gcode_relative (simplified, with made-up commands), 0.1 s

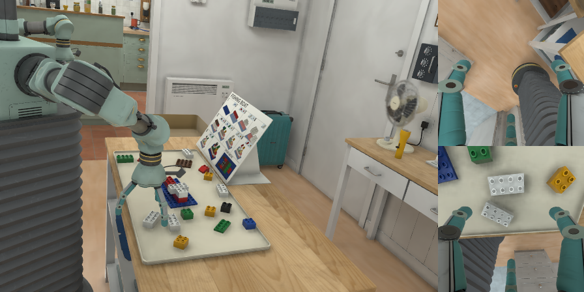R 168 -508 68, 0 0 -100, -89 -45 0, 142, tips 0 -80 146, 68 39 146, -68 40 146. L 417 407 230, 0 0 -100, 71 -71 0, 142, tips 0 82 147, 71 -41 147, -71 -41 147. Base. Camera -472 -1247 648, 73 58 -35, 65 -75 12

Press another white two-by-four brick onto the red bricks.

T1 G91 G1 X0.5 Y0.8 Z-1.7
